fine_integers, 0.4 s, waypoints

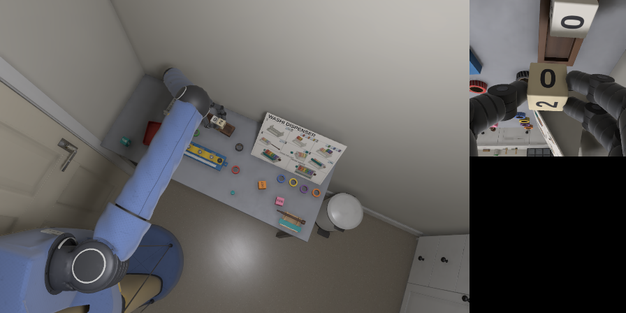R 785 -520 118, -25 -58 -78, 89 -45 4, 34, tips 0 -29 176, 15 27 178, -15 28 178. Base. Camera 138 -587 1593, 29 -2 -96, 4 -100 3
78452,-51977,11804,22586,13721,-7665,3436,0,-2933,17595,1517,2745,17807,-1517,2762,17788,0,0,0

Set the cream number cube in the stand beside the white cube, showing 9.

79962,-52679,7817,22803,12889,-7019,1941,0,-1213,17045,1517,1352,17413,-1517,1467,17401,8,-1,0
